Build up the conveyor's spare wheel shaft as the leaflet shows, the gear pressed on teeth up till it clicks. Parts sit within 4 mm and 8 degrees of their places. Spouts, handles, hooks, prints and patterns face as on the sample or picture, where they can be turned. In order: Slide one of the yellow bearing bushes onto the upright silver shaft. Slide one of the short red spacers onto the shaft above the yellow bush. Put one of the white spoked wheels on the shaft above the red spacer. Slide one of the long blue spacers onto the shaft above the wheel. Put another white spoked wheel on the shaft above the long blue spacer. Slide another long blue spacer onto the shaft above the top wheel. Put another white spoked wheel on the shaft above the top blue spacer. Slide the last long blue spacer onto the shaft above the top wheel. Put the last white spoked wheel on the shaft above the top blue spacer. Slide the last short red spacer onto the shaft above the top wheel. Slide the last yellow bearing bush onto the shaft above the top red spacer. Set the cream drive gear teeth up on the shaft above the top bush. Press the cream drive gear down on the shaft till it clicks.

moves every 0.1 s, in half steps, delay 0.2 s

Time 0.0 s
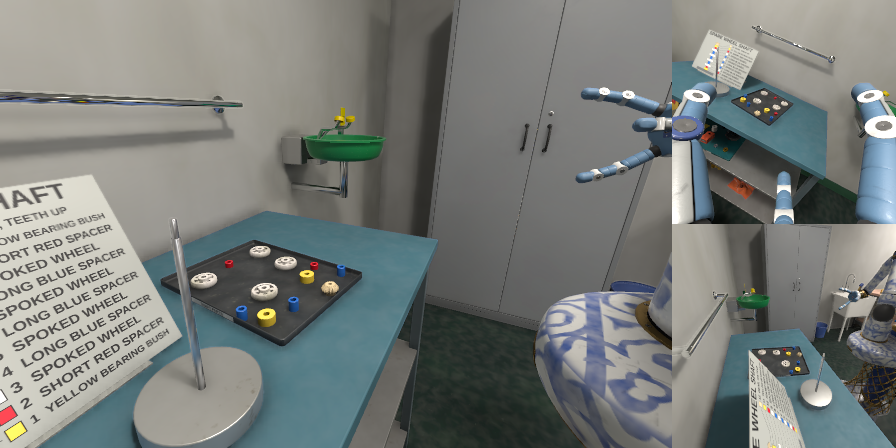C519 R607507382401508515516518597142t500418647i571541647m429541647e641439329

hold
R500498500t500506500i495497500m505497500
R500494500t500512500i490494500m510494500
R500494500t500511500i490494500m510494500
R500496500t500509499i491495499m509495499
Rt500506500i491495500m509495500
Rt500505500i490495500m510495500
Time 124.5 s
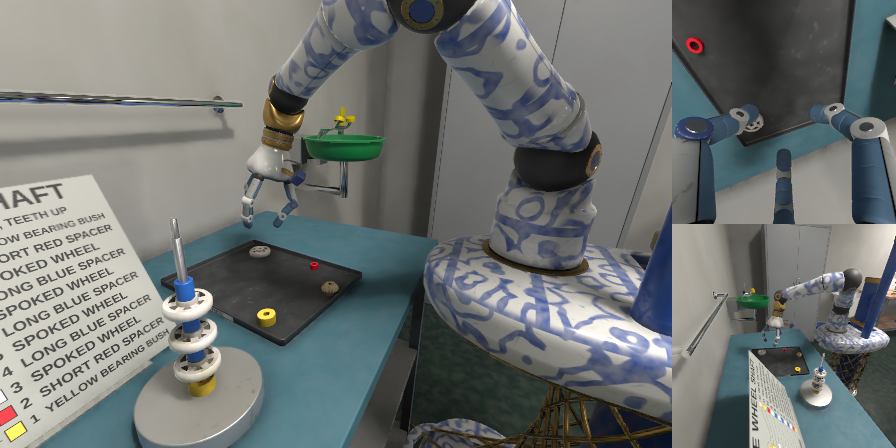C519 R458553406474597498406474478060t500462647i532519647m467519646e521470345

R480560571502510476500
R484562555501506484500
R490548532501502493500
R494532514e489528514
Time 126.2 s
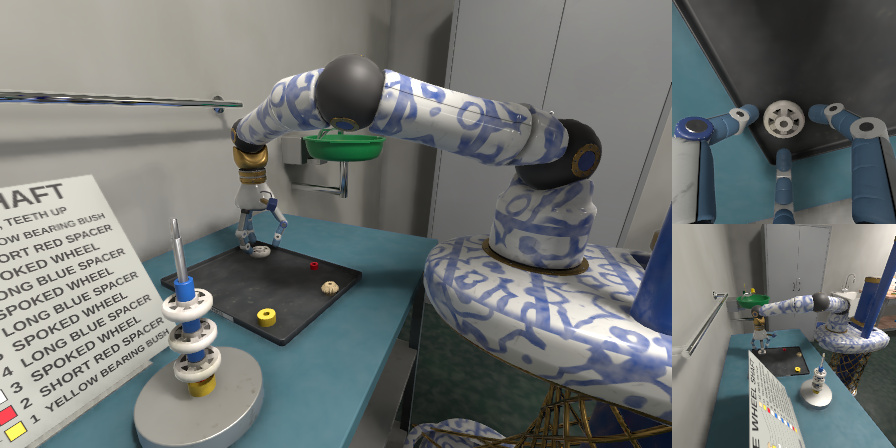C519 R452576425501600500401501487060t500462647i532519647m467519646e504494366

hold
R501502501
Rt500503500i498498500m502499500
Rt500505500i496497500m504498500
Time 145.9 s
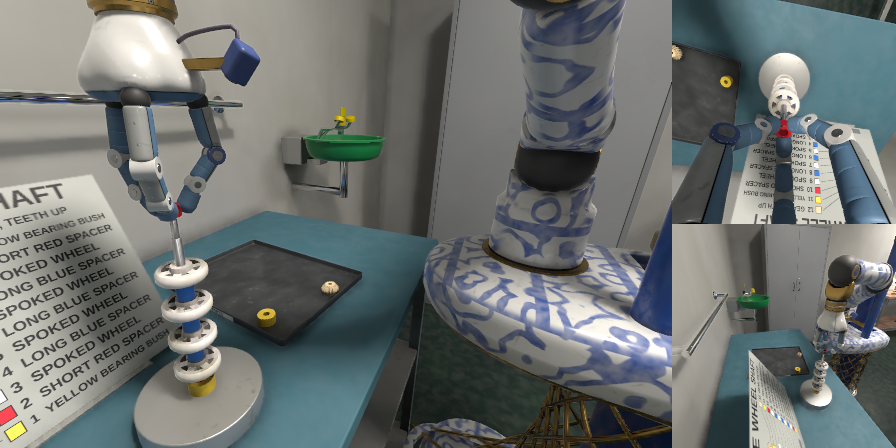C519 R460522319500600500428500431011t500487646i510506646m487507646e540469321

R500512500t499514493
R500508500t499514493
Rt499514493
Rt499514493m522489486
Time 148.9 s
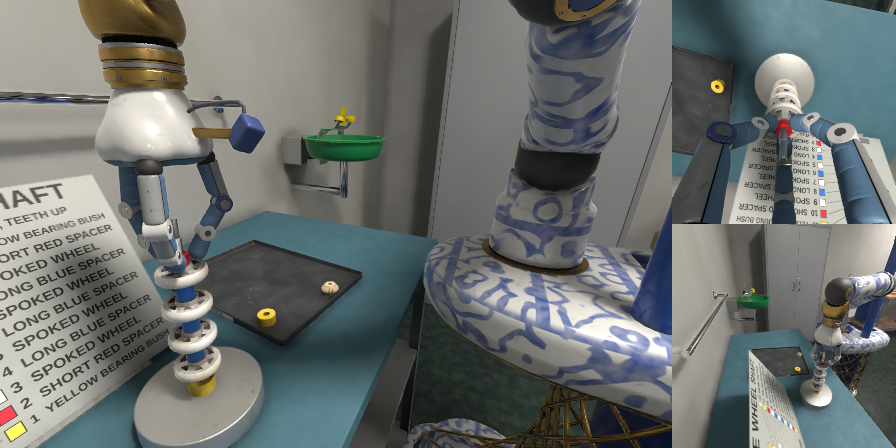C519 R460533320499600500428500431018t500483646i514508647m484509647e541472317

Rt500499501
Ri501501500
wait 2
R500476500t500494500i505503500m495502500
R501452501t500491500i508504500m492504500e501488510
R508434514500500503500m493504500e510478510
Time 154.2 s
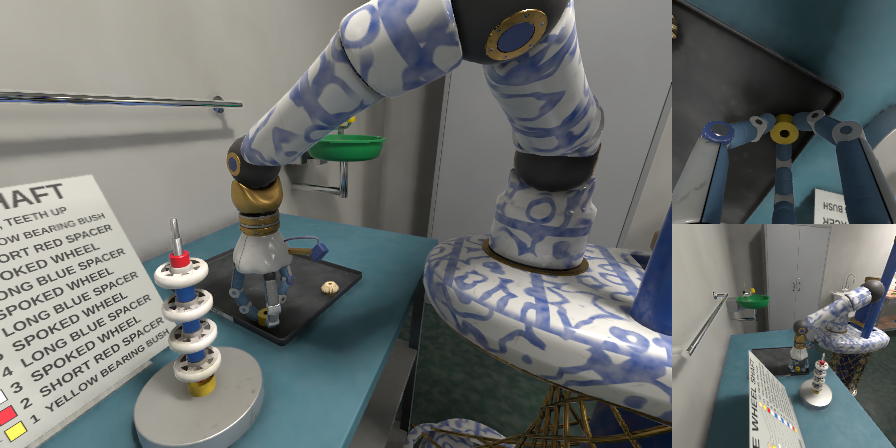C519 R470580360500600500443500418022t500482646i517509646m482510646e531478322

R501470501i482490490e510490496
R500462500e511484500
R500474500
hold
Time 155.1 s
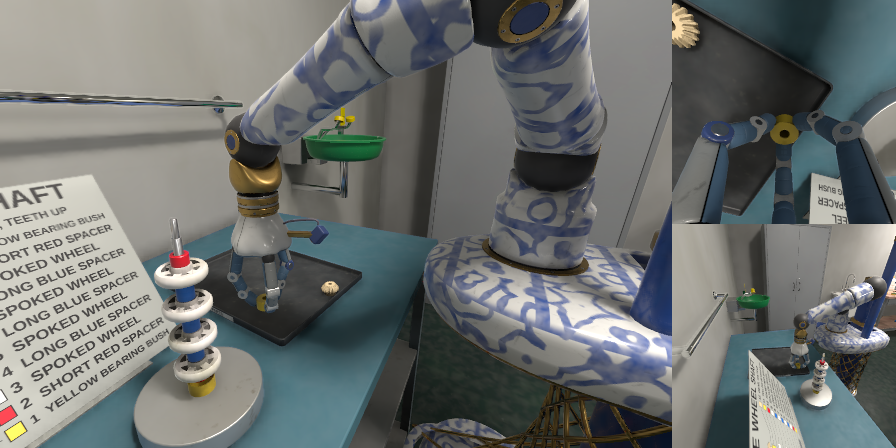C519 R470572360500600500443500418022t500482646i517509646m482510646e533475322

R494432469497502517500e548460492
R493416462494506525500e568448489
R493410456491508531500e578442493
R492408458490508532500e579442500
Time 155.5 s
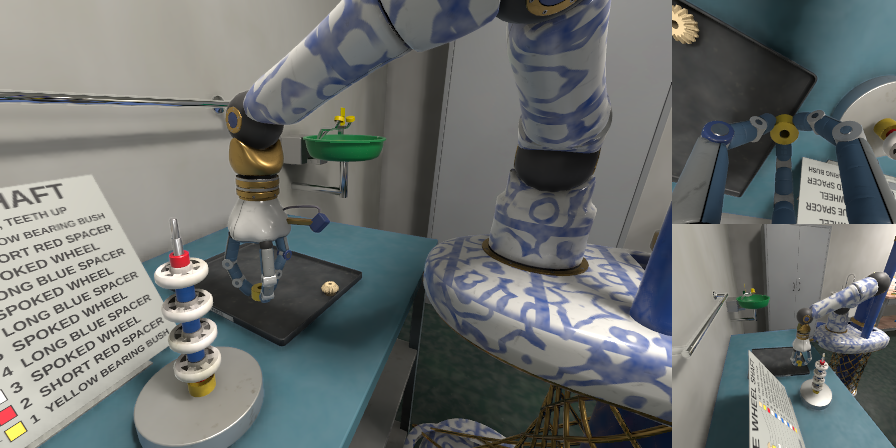C519 R469563356493600499443495418022t500482646i517509646m482510646e539469321

R490408456489510525500e571456503
R489406455490512516500i481491490m520488488e552472502
R485402453494512497500e521492499
R483402452500510480500e484508499
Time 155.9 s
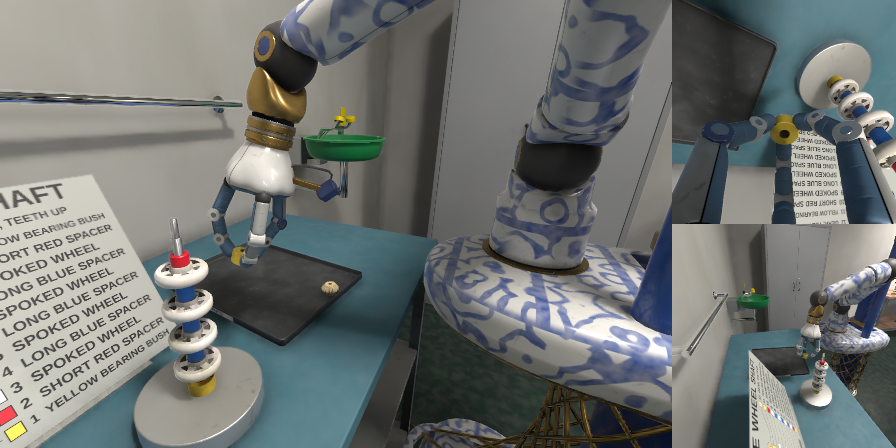C519 R467543346471595493441476423022t500482646i517509646m482510646e556458321

R480408449506510469500e455520503
R480416446507510465500e432526511
R479430439507508468500e424532517
R479448436509506475500e424536519
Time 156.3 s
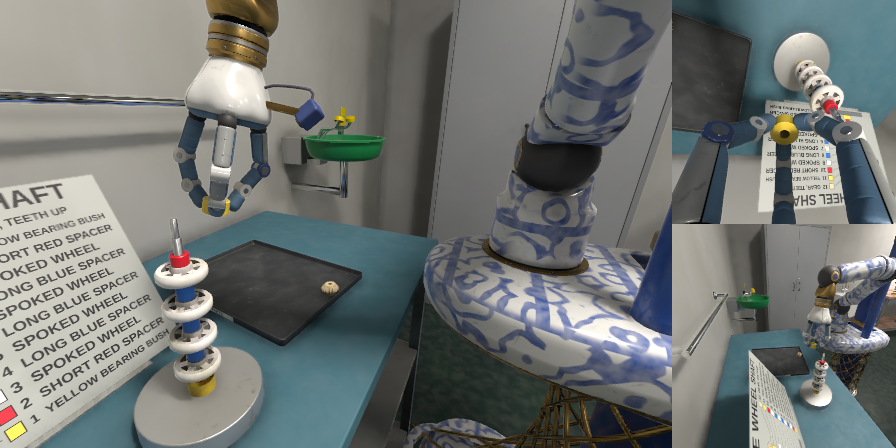C519 R464524337477597493434479428022t500482646i516510646m482510646e555458320

R483474446506502483500
R489496463
R494504483
R499502493
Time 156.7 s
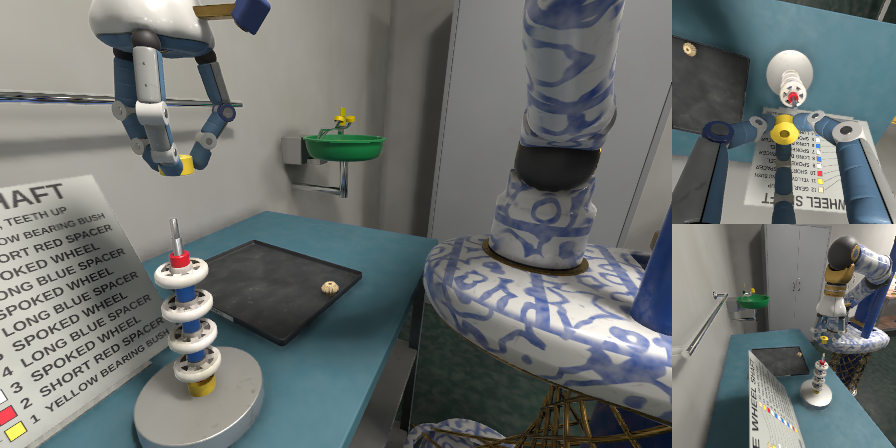C519 R461511322499600501428500431022t500482646i516510646m482510646e541465324

hold
hold
hold
R499512501
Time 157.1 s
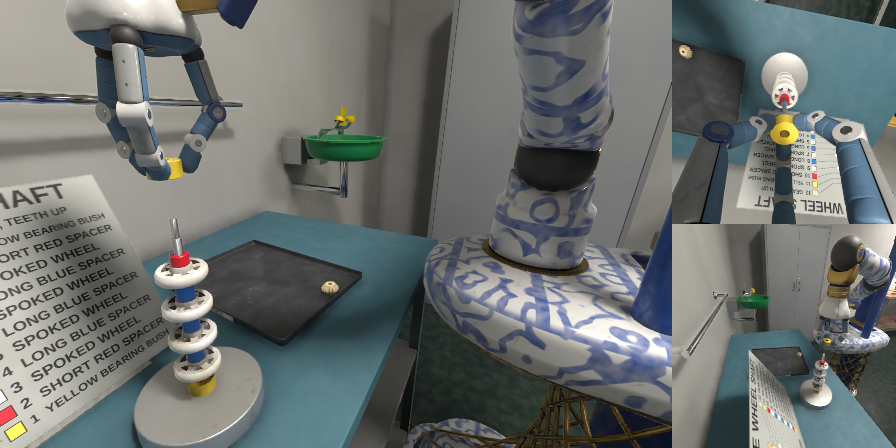C519 R460511320500600500428500431022t500482646i516510646m482510646e539466324

R499524501i482491490m521489487
R499532501
R500536500
R501536501
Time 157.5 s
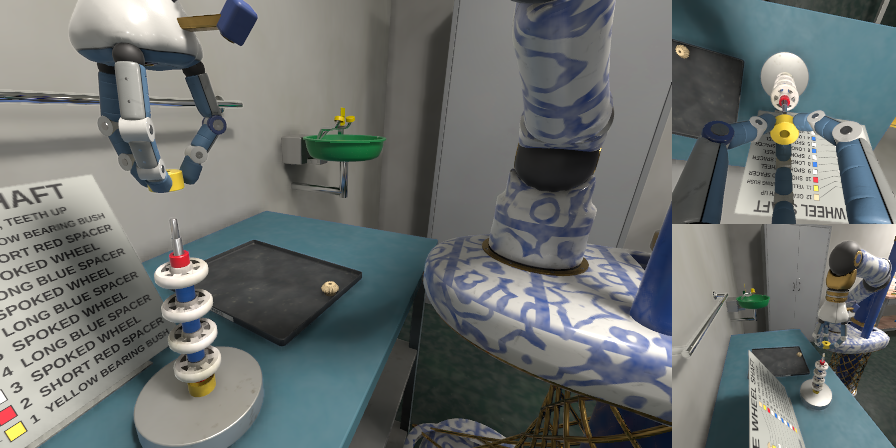C519 R460515320500600500428500431022t500482646i516510646m482510646e539467324

R501532501
R500526500e501514487
R500522500
R500518500
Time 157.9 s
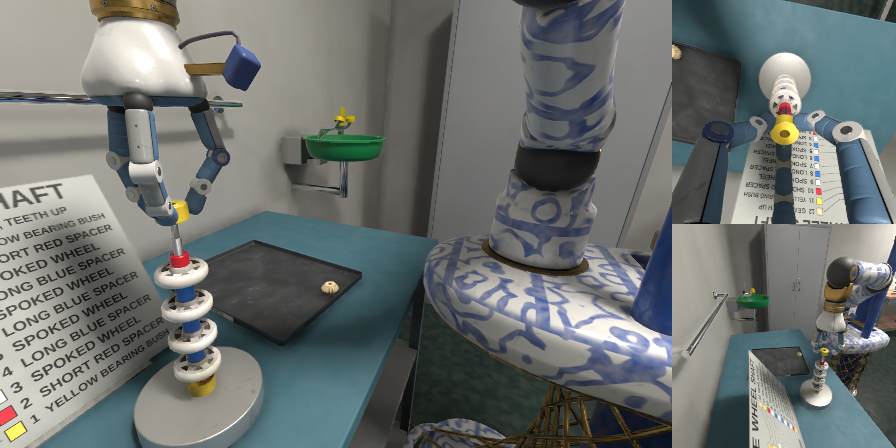C519 R460522320500600500428500431022t500482646i517510646m482510646e540468321

R500512500
R500506500
hold
hold
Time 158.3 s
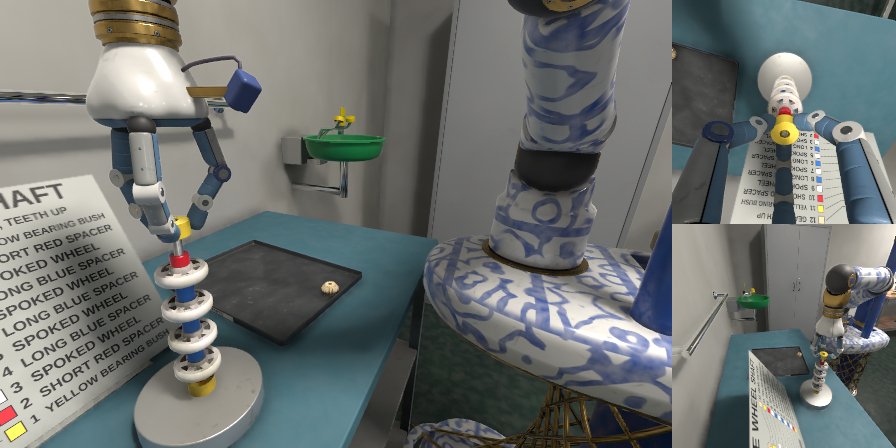C519 R460526320500600500428500431022t500482646i517510646m482510646e540470320

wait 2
R503500500
R503502500
R500506500
R500510500
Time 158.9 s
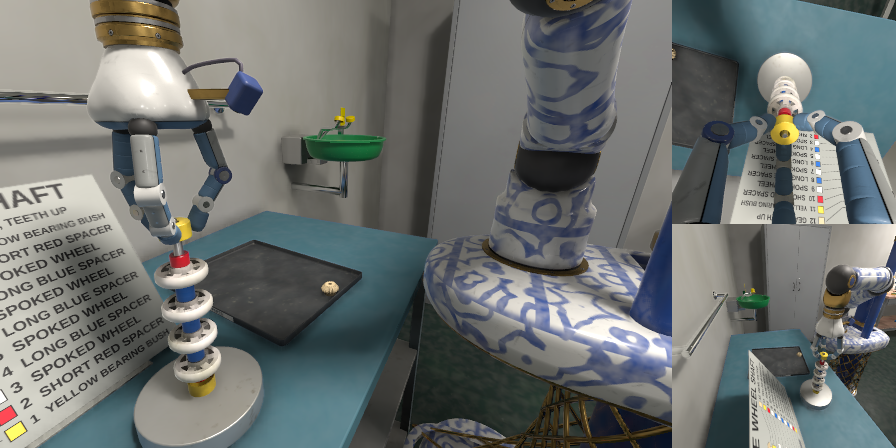C519 R460526320500600500428500431022t500482646i517510646m482510646e541470319

R500512500
R500510500
R500510500
R501510501
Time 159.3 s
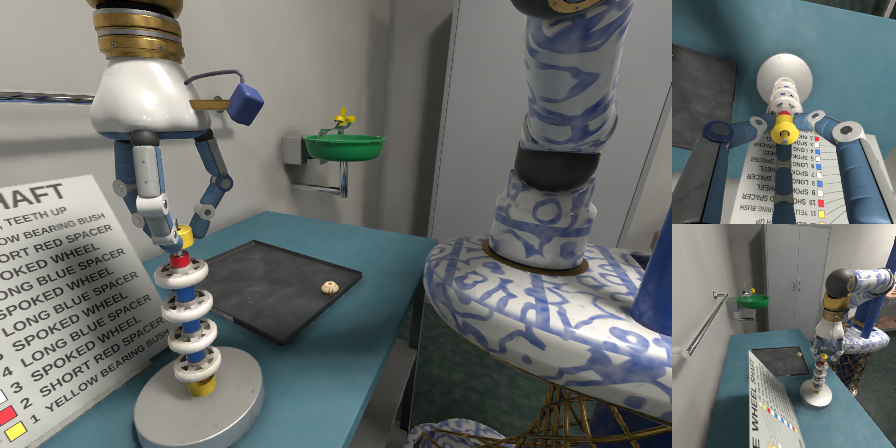C519 R460528320500600500428500431022t500482646i517510646m482510646e541471319

R501506501
hold
hold
Rt500510495i486493493m516491491
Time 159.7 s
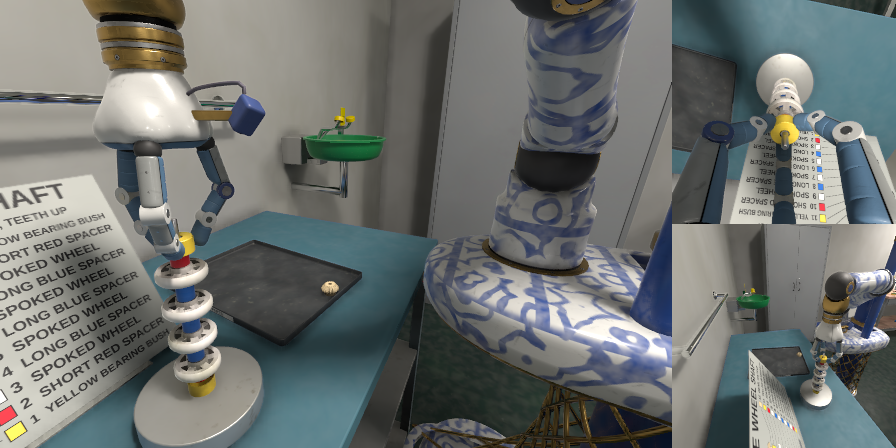C519 R460530320500600500428500431022t500482646i517510646m482510646e541471319

Rt500503498i495498498m506497497
Rt500499500i501500500m499500500
Rt500499500i501501500m499501500
Rt500499500i501501500m499501500
Rt500498500i502501500m499501500
Rt500496500i503502500m497502500
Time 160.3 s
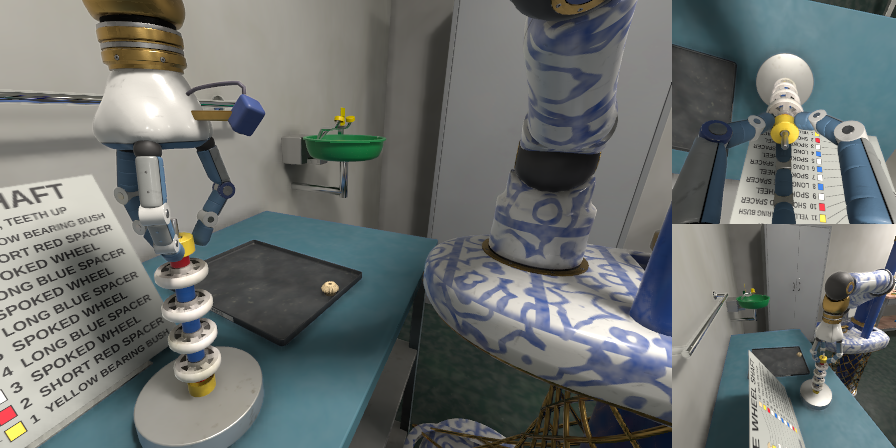C519 R460530320500600500428500431027t500480646i518511646m480511647e541471318

Rt500497500
Rt500497500m498501500
Rt500498500i502501500
R500496500t500496500i503501500m498501500
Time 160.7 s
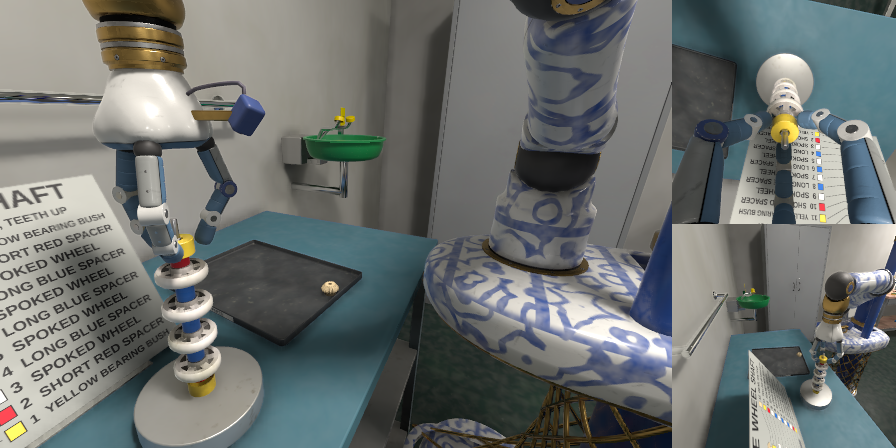C519 R460530320500600500428500431034t500476646i521512646m477513647e541471319

R500478500t500495501i504502501m497502500
R501458504
R506450523496502501500i502501500
R513456544493502504500t500499500e517468514
R522490565484504510500e535460510
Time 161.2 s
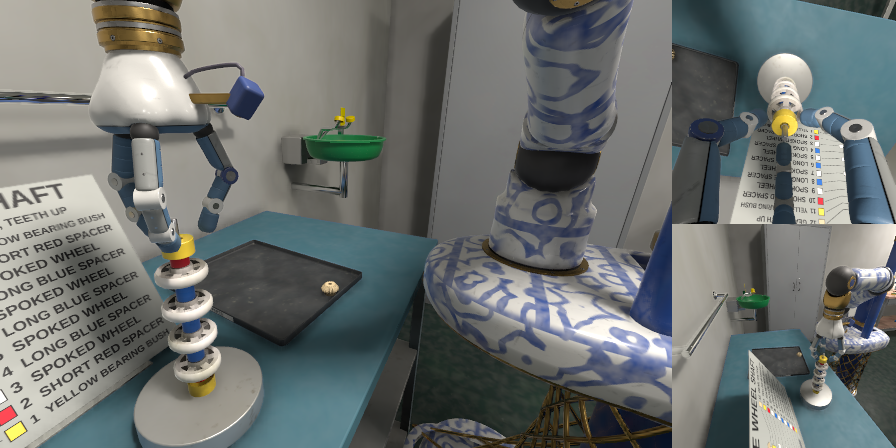C519 R460525320500600500428500431041t500471647i525514647m475514647e541469320

R529526578477506514500e547452513
R535544581473508518500e547450519
R539548577474510520500e542452526
R542552577479512518500e534458531
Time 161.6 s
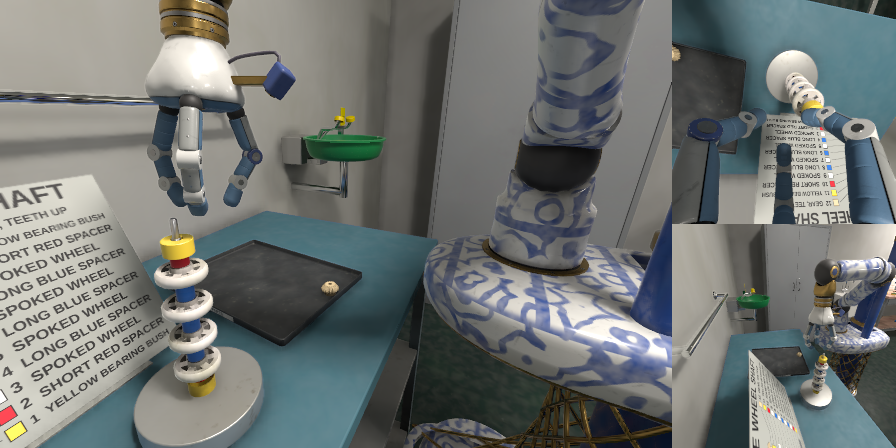C519 R464523333492599489426487434043t500470647i525514646m474515647e548460323

R543552578483514517500e521466533
R545552577491514511500e511476526
R546554572499514507500e504484518
R546554570501516507500e501488516
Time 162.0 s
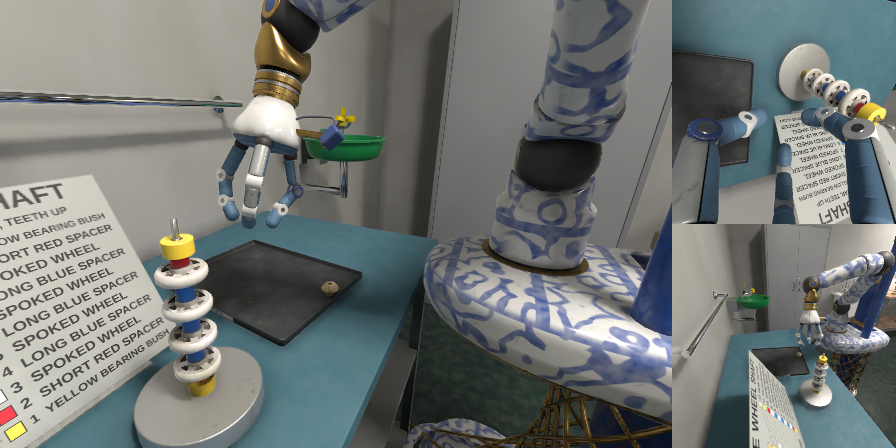C519 R472534350476593473425465445043t500470647i525514646m474515647e555451330

R549556570503516508500e500490517
R549560567504514510500e490492521
R548564562501510510500e476496527
R539564551501508507500e459506524
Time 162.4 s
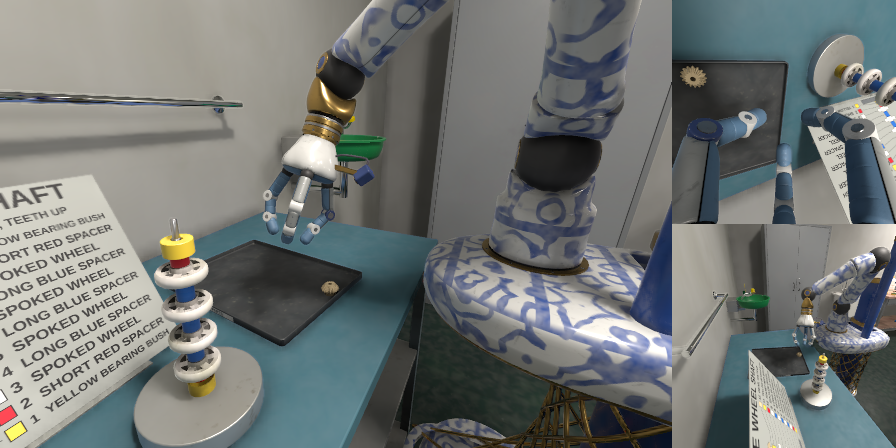C519 R482546366467591476421459454043t500470647i525514646m474515647e555448335

R530562538501506504500e449518517
R518550521500502503500e455522508
R507534510
R503516503
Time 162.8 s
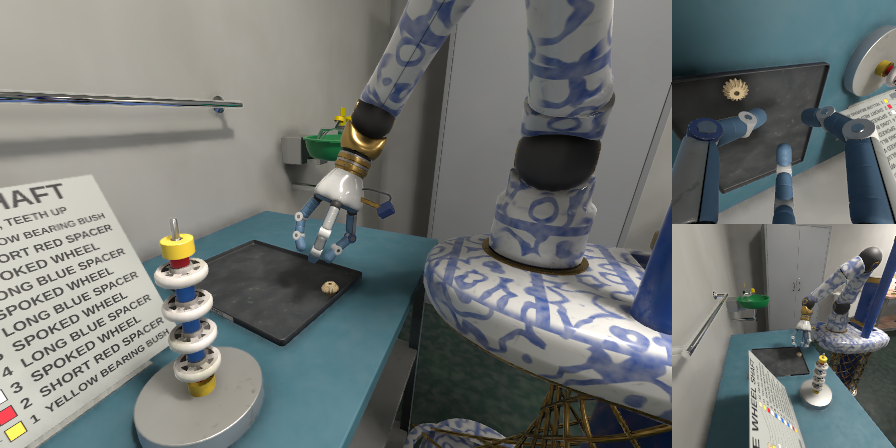C519 R491560378460589479421455459043t500470647i525514646m474515647e547449340

hold
R500500500
hold
hold
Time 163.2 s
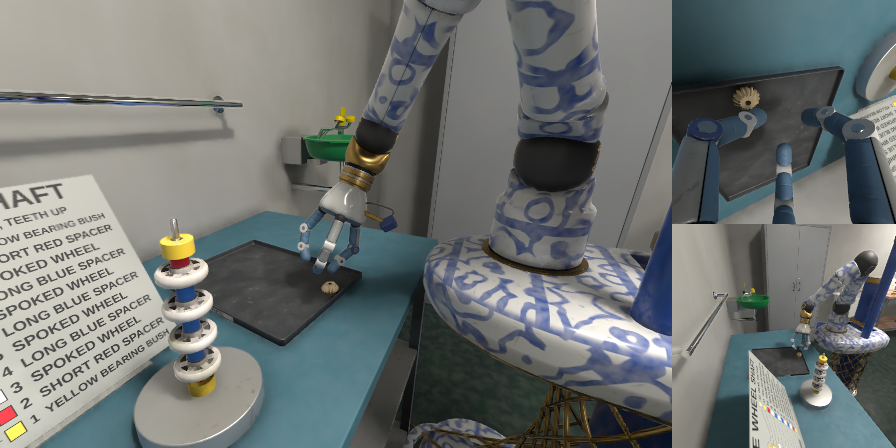C519 R492564379460589479421454459043t500470647i525514646m474515647e543451340

hold
R501510501
R504522504
R504524504
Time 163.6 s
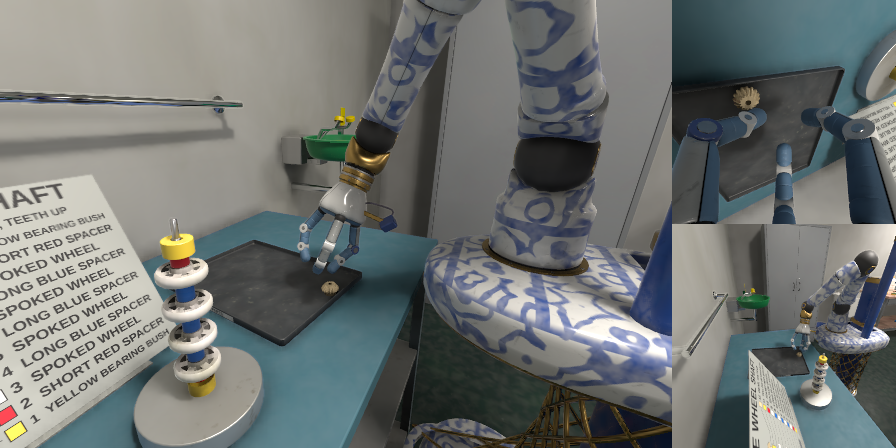C519 R492565379460589479421454459043t500470647i525514646m474515647e542452340

R504520504
R503514503
R501508501
hold
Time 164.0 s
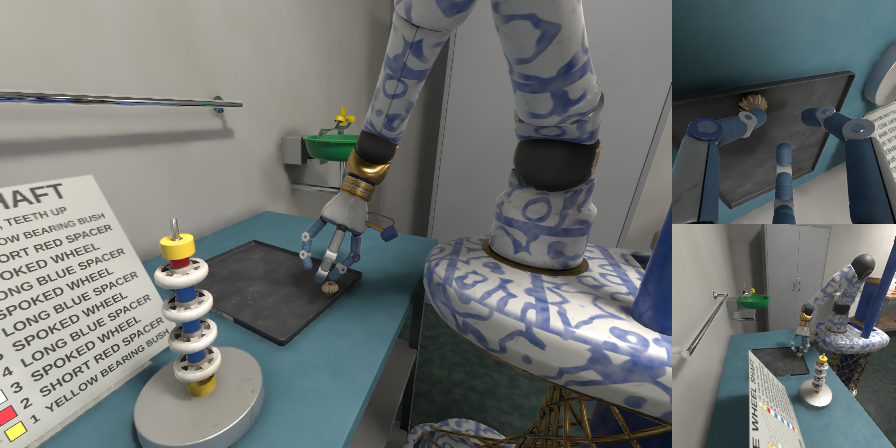C519 R492570380460589479421455459043t500470647i525514646m474515647e538455341

hold
R500500500
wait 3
R501504501
R500506503
R499506501
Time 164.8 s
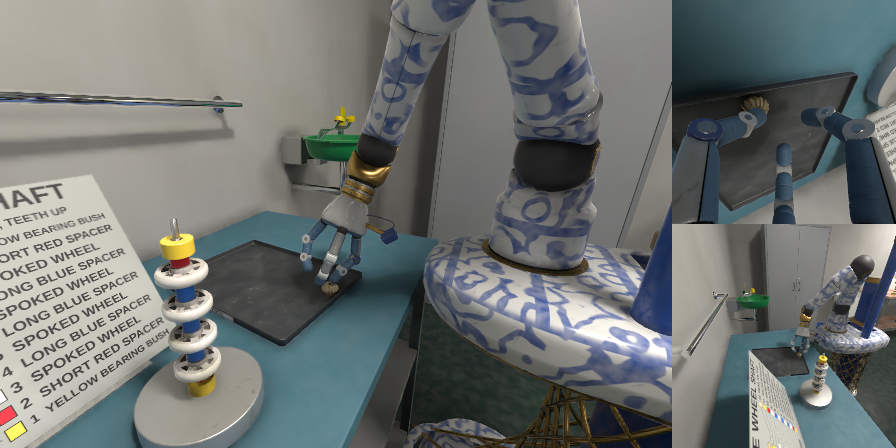C519 R493570380460589479421455459043t500470647i525514646m474515647e537456341

R500504500
R500504500
R500500500
hold
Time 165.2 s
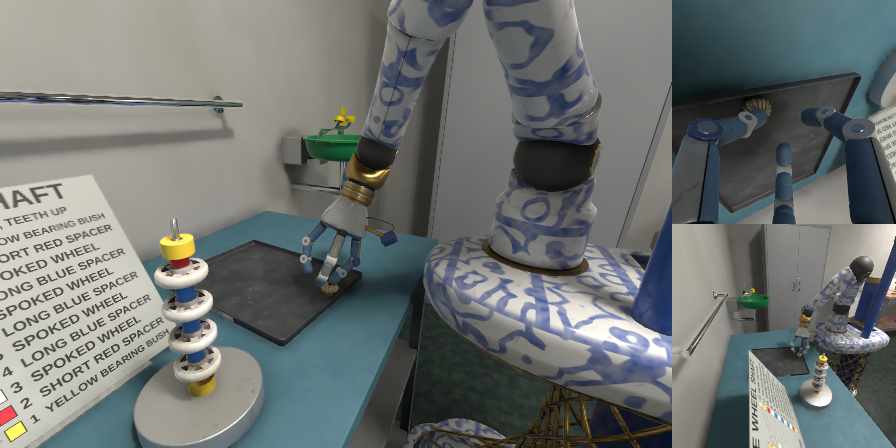C519 R493572380460589479421455459042t500471646i525514646m474515647e536457341

R500498500
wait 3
R499500501
R496502504
R494502506
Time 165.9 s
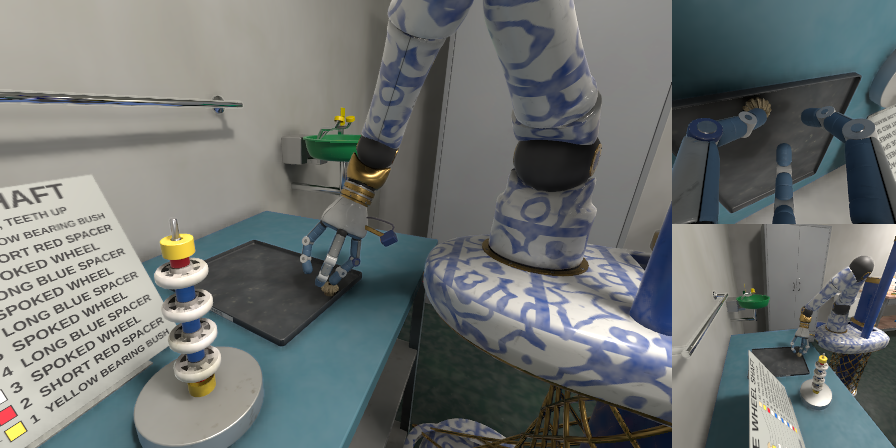C519 R492571380460589479421455459043t500471647i525514646m474515647e536457341

R491502506
R491500506
R493500504
R496496504t500498501
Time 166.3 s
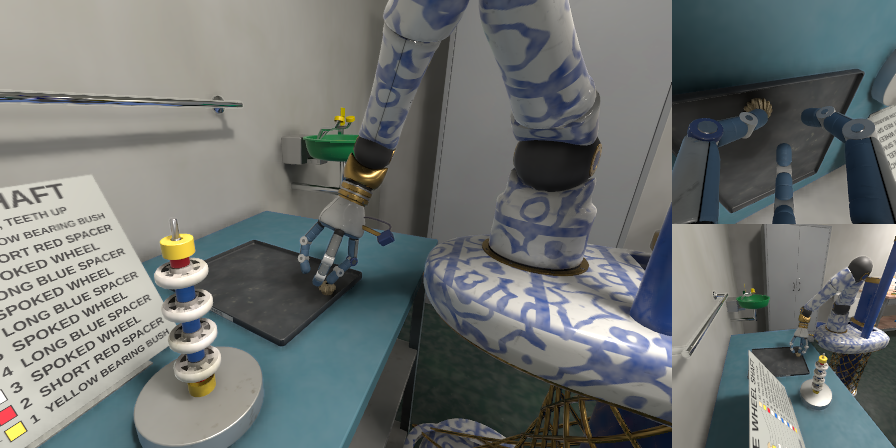C519 R491572381460589479421455458042t500472646i525514646m474515647e534457341

R500490503
R503492503506502494500t500499500
R506496503511502489500
R506500503516502482500
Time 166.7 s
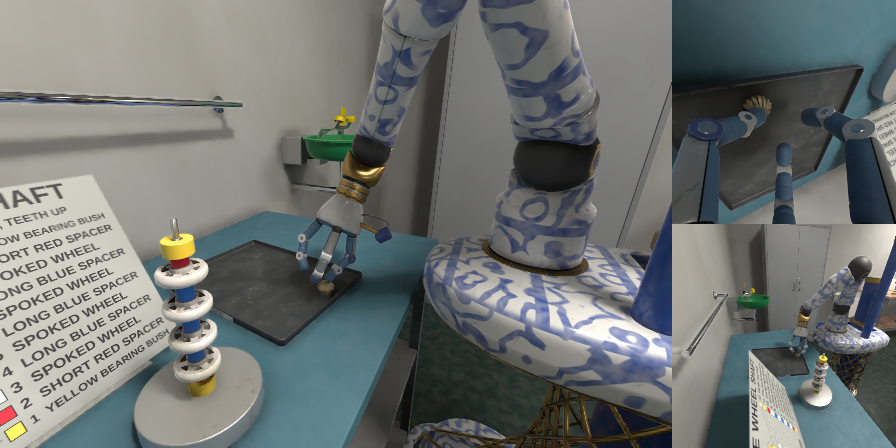C519 R491571382460589479421455459043t500470647i525514646m474515647e535457342

R506500506518502476500
R504500504519502473500
R504500504517500472500
R504502504516500470500
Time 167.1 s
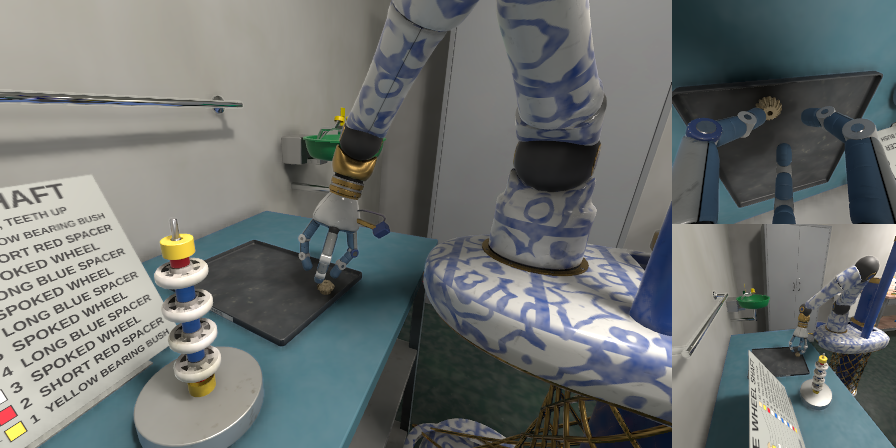C519 R492571383472595489416470456043t500470647i525514646m474515647e538457337

R506502506511502472500
R508504506504502476500t500501500
R508504506500500483500
R506502503500500492500
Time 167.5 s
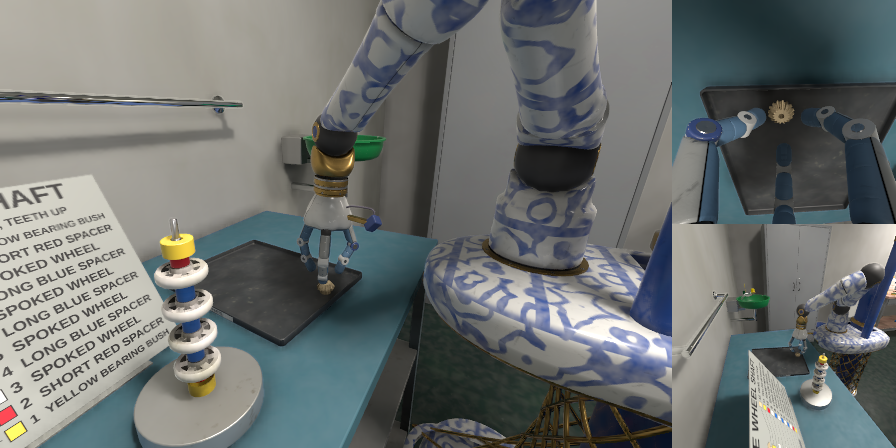C519 R494571384494600500411495455043t500470647i525514646m474515647e537463329

hold
hold
hold
R499504499e496508496
R499508499
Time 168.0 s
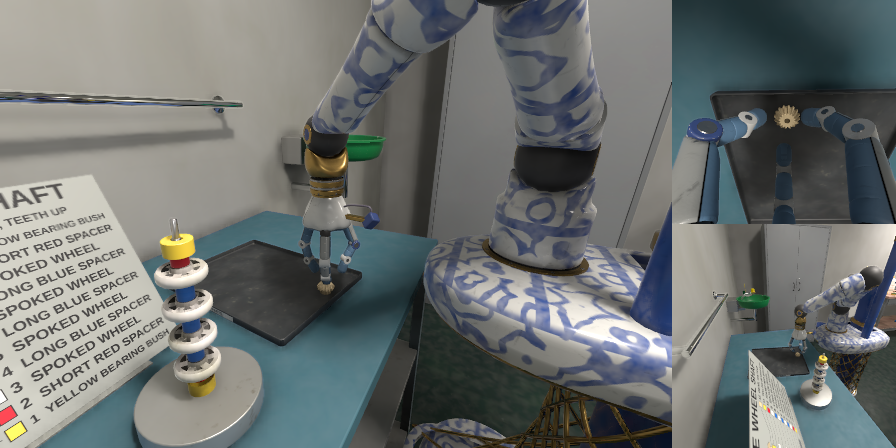C519 R495571385500600500411500455043t500471647i525514646m474515647e535466329

R496512499
R496516499
R496522499
R499526499
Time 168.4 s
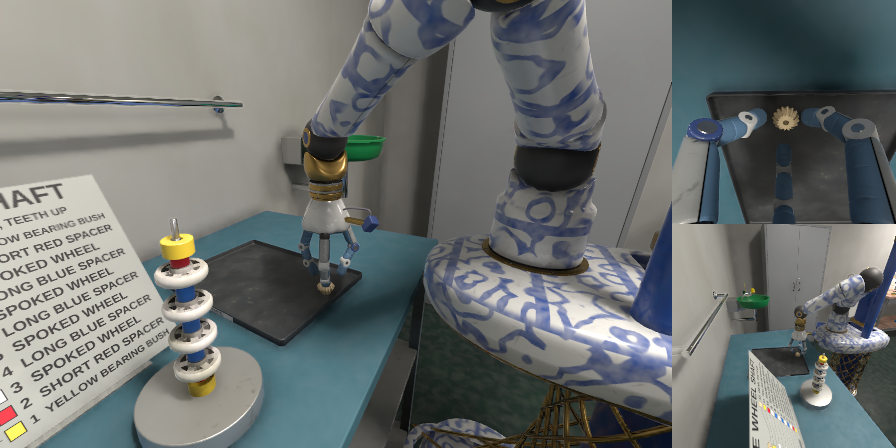C519 R494573384500600500411500455043t500471647i525514646m474515647e534467328

R500522500
R500514500
R500506500
hold
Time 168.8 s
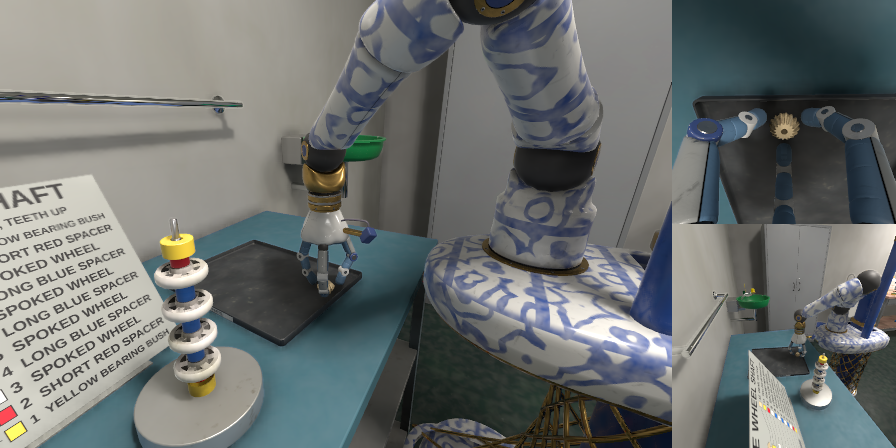C519 R494578384500600500411500455043t500471647i525514646m474515647e531470329

hold
Rt500503500i498499500m503499500
Rt500505500i496498500m504497500
Rt500505500m504497500
Rt500505500i496498500m504497500
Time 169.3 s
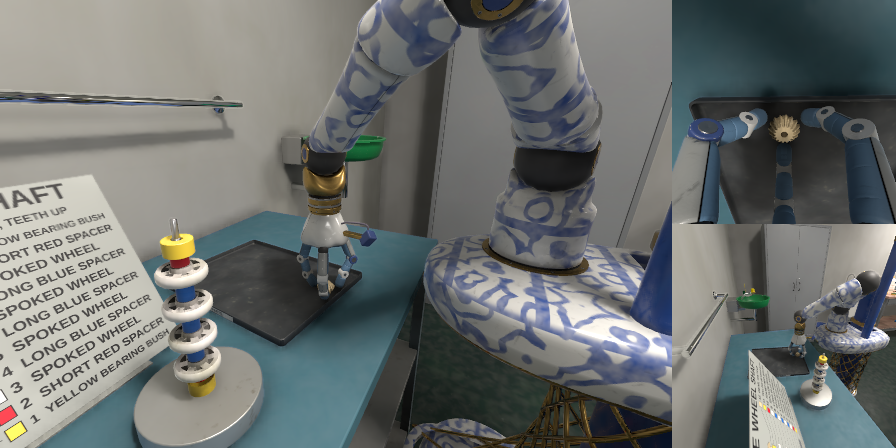C519 R494579384500600500411500455040t500472647i525514646m476514647e531470329

Rt500505500i496498500m505498500
Rt500505500i496498500m505498500
Rt500501500i499500500m501500500
Rt500506497i492495496m508495496
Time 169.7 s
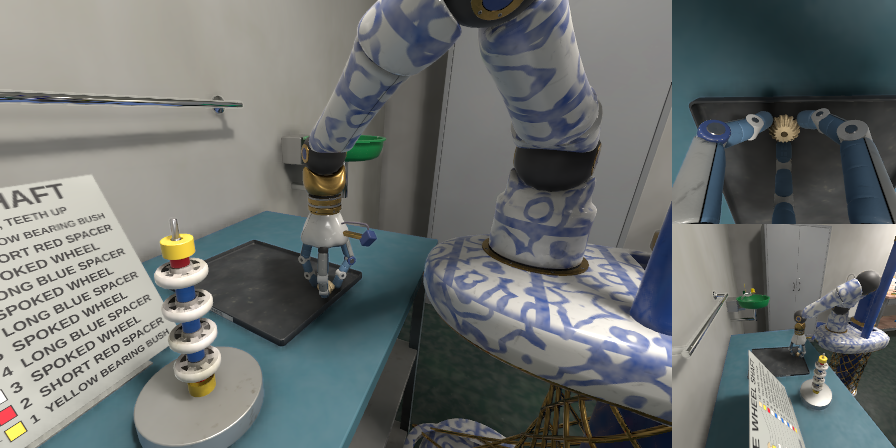C519 R494579384500600500411500455030t500478647i521512647m480512647e531470329

Rt500512494i485491492m515490491
Rt500516492i480488489m521487488
R500498500m519488489
R500492500
R500482500e509496494
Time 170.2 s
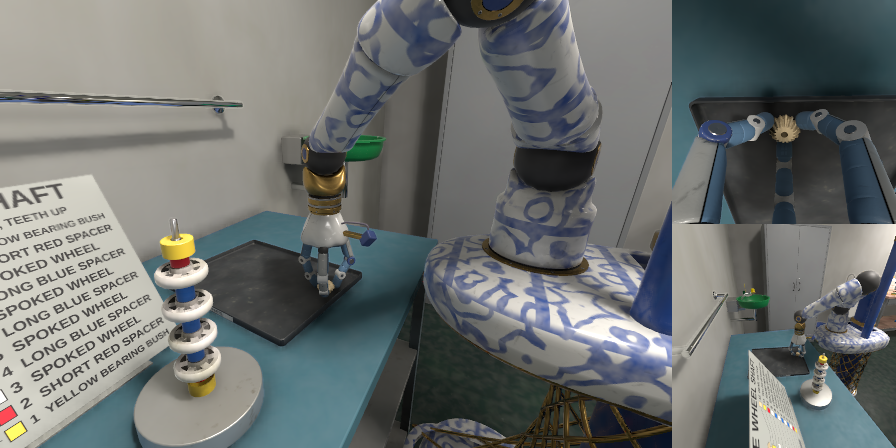C519 R494579384500600500411500455027t500480646i519511646m482511646e531470329

R500470500
R501464501
R501474501
hold
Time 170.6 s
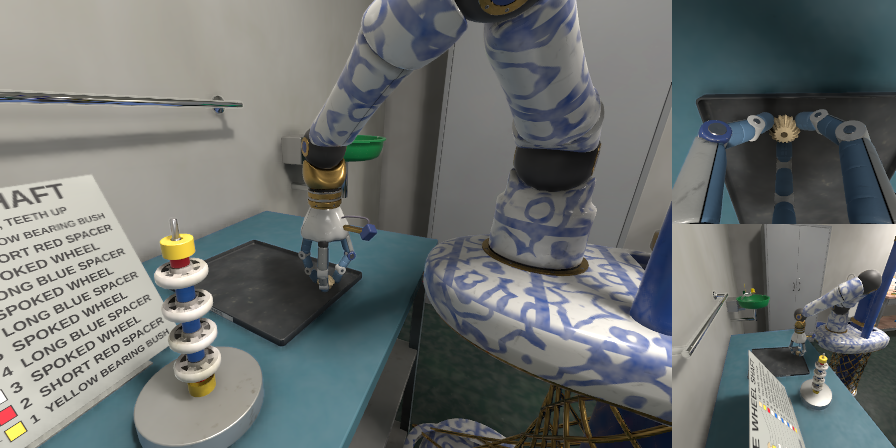C519 R494576384500600500411500455026t500480646i519511646m482511646e533469328

hold
hold
R493480490
R483458477501498504500
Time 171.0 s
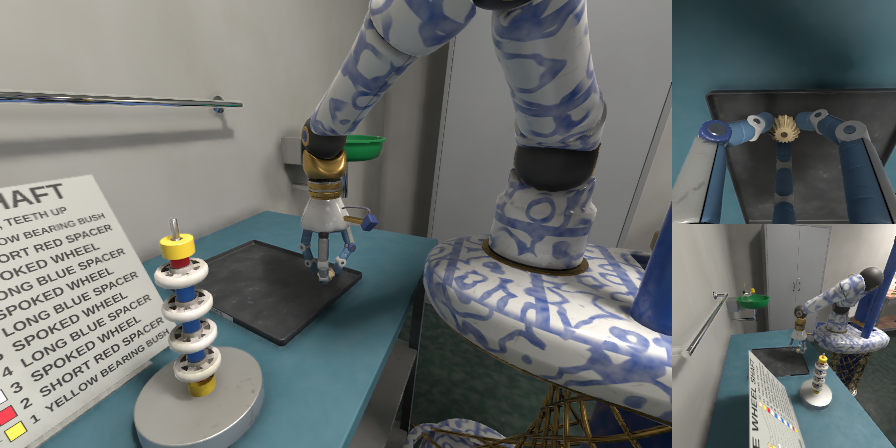C519 R494572384500600500411500455026t500480646i519511646m482511646e535467328

R473442462500496514500e551472480
R465434450500496525500e567466479
R462434445500494531500e576460483
R462434445497492534500e578460493
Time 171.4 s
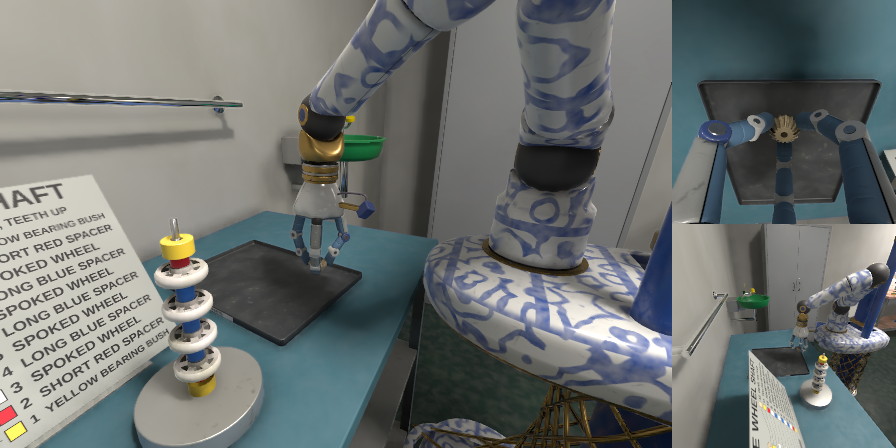C519 R489562378492600500412493453026t500480646i519511646m482511646e541463326

R461434443496490535500e575462499
R461434440496488533500e569468502
R459432436496488524500i482488490m518487490e557478500
R461430435497486514500e538490496
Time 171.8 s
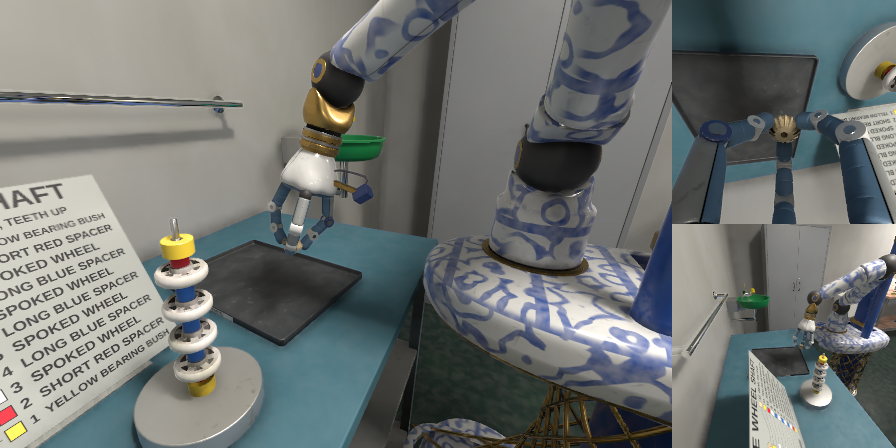C519 R481549367471596498418474449026t500480646i519511646m482511646e557455324

R459426433500486500500e514504489
R461426432501486484500e486514489
R464428435504488473500e460520491
R466430435507490468500e443524497
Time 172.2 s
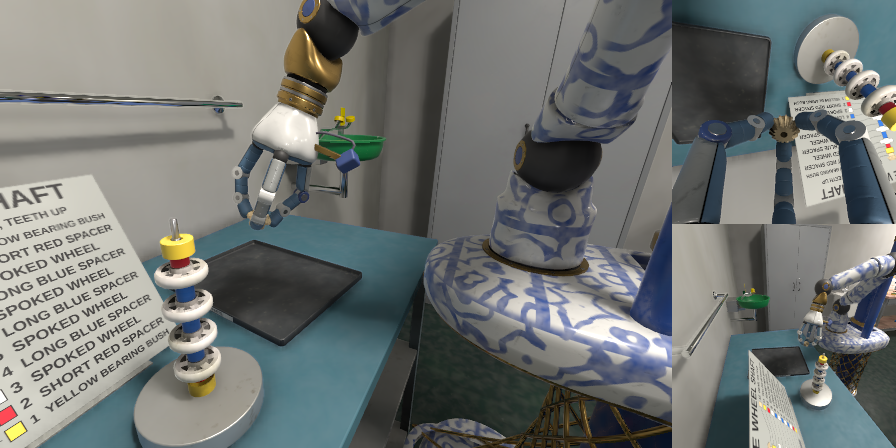C519 R472533352462592493427465441026t500479646i519511646m482510646e566453322

R466434432509490466500e431528504
R468438431509492466500e419534512
R471450428509494472500e419538515
R471464428506496480500e426538517
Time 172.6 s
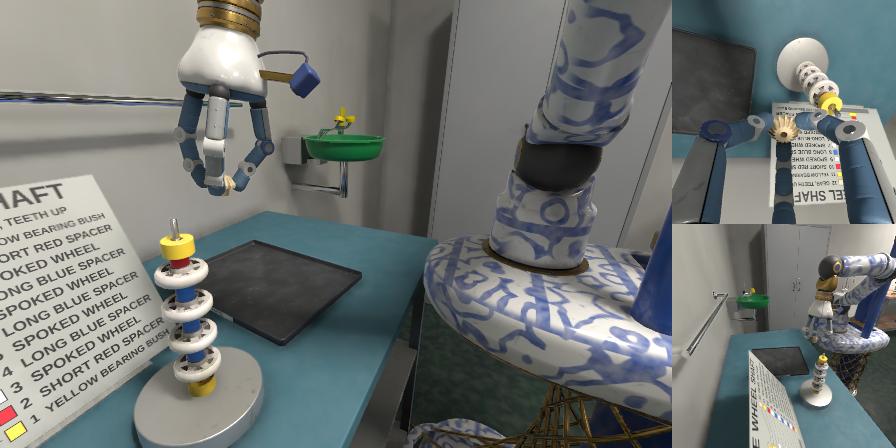C519 R465517335486599496427487433026t500479646i519511646m482510646e555458321

R478484446501498487500
R485500467
R492504483
hold
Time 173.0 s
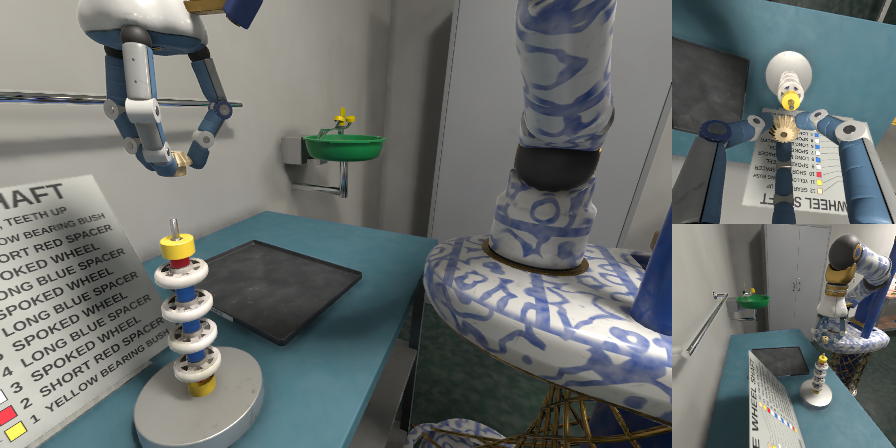C519 R460511321500600501428500431026t500479646i519511646m482510646e540466324

R499502499
hold
R500500500
hold
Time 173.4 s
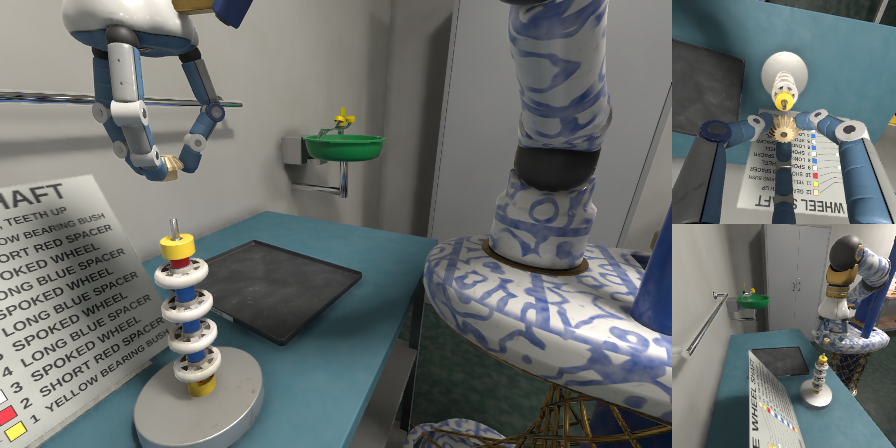C519 R459511320500600500428500431026t500479646i519511646m482510646e538467325

hold
R501506501
R501514501
R503520500
R503520500
R501520501
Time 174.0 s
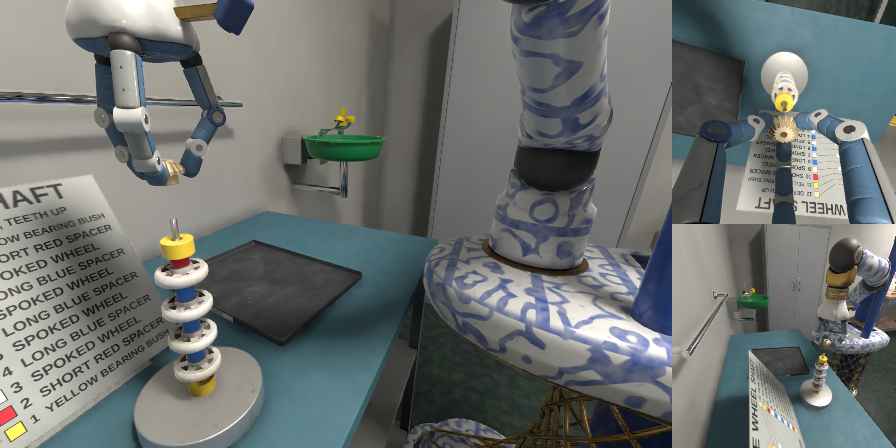C519 R459513320500600500428500431026t500479646i519511646m482510646e539467324

R499518501t500516492i483488490m517487490
R500516500
R500514500
R500510500
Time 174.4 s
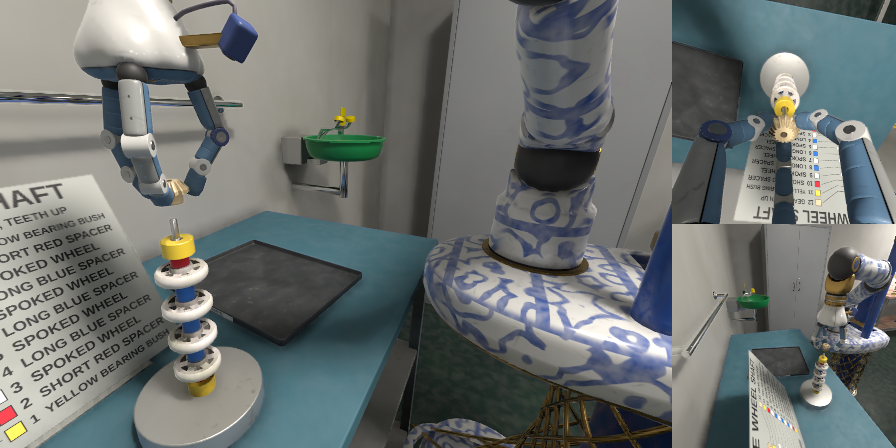C519 R460517320500600500428500431026t500479646i519511646m482510646e540468323

R500506500
hold
hold
hold
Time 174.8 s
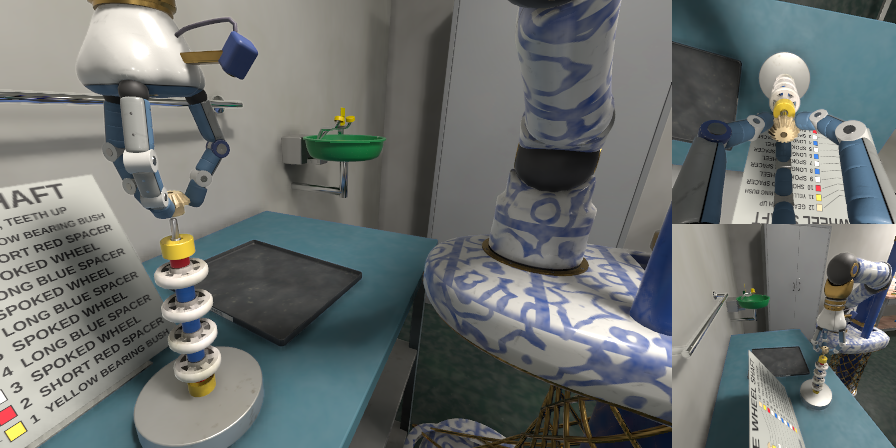C519 R460520320500600500428500431026t500479646i519511645m482510646e540468322

R501500501
R501502501
R500504500
R500506500
R500508500
